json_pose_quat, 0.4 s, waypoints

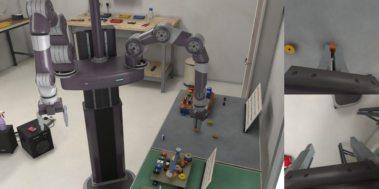R 321 -260 245, 0 0 -100, 0 100 0, 94. L 239 488 27, 0 0 -100, -84 -54 0, 12. Base. Camera 1402 -136 938, -85 22 -47, 26 97 -1
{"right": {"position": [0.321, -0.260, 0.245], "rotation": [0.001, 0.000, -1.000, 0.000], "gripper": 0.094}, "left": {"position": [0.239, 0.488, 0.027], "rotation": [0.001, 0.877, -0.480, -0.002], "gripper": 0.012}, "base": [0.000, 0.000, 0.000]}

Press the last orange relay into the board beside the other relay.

{"right": {"position": [0.320, -0.260, 0.245]}, "left": {"position": [0.234, 0.488, 0.067], "rotation": [0.000, 0.877, -0.480, -0.002], "gripper": 0.000}}
